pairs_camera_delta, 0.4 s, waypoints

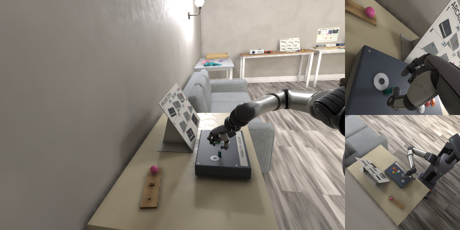R 187 135 816, 5 92 38, -72 -23 66, 16, tips 14 18 90, 15 56 91, 6 37 58, -8 34 51. Base. Camera 553, -9 -92 -37

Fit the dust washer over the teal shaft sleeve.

position x=+12 y=+6 z=+7 rotation rx=+0.5 ry=+0.5 rz=-0.2 grip=-9 thumb thumb_x=+1 thumb_y=+7 thumb_z=+0 index index_x=+1 index_y=-5 index_z=+0 middle middle_x=+0 middle_y=-1 middle_z=+5 ring ring_x=+0 ring_y=-1 ring_z=+4 | base forward=+0 left=+0 turn_left=+0.0
